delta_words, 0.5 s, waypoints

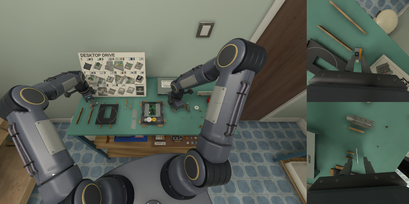R 132 692 439, 0 100 0, 37 0 -93, 34. L -411 685 488, -1 100 0, -57 0 82, 19. Base. Head -15 54. Camera 725, 0 82 58, 100 0 0

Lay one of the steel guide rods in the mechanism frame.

R right 0 tipaway 0 close 22 L right 0 B500500500
